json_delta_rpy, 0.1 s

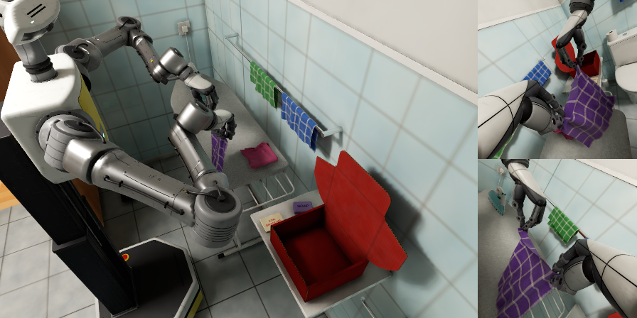R 521 -76 302, 14 9 -99, 81 56 17, 0, tips 18 48 133, 25 60 136, 7 58 135, -11 54 131. L 525 114 293, 10 -14 -99, -64 75 -17, 0, tips 19 -51 132, 26 -61 136, 6 -56 133, -11 -55 131. Base. Camera 282 -881 999, 24 67 -70, 92 -39 -6

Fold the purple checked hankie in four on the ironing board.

{"right": {"position": {"x": -1.3, "y": -2.0, "z": 0.5}, "rotation": {"roll": 0.1, "pitch": -0.1, "yaw": 0.0}}, "left": {"position": {"x": -1.2, "y": -1.9, "z": 0.8}, "rotation": {"roll": 0.1, "pitch": -0.2, "yaw": 0.0}}, "base": {"forward": -0.2, "left": -0.1, "turn_left": -0.1}}
